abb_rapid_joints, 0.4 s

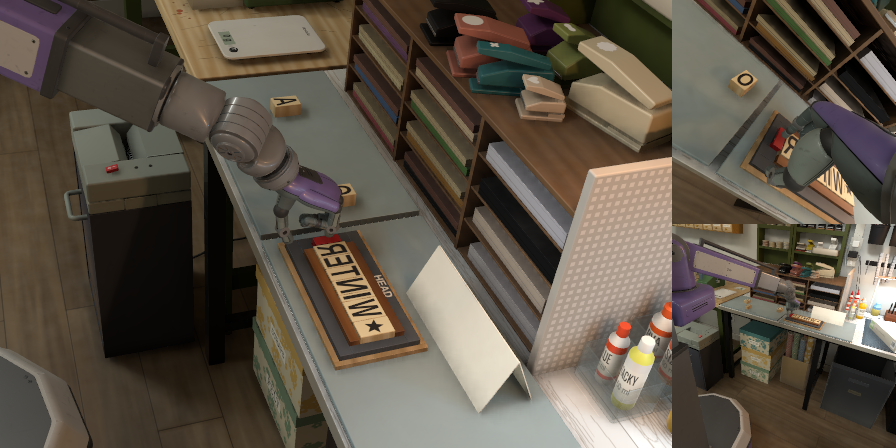R joints 38 71 106 26 -41 -45, 596 -350 808, 0 -1 -100, 99 -16 0, 26, tips 15 16 122, 15 79 123, 7 35 81, -9 31 76, -18 32 67. Torso joints 698. Base. Camera 75 -1214 1613, 43 66 -61, 87 -49 8
MoveAbsJ [38.5,71.1,105.5,26.0,-40.6,-44.7], vmax, fine, tool0;
g_MoveTo 26.4;
Set_thumb [15.4,15.5,122.2];
Set_index [15.2,79.1,123.2];
Set_middle [6.9,34.6,81.5];
Set_ring [-8.8,31.3,75.7];
Set_little [-18.2,31.9,67.4];
Set_torso [698.3];
Set_base [0.0,0.0,0.0];

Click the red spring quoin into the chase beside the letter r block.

MoveAbsJ [38.5,69.8,109.6,26.6,-39.5,-45.6], vmax, fine, tool0;
g_MoveTo 26.9;
Set_thumb [15.4,14.9,122.3];
Set_index [15.1,79.0,123.1];
Set_middle [6.4,36.2,86.3];
Set_ring [-8.7,31.4,77.7];
Set_little [-18.2,32.7,69.0];
Set_base [-0.2,0.0,0.0];
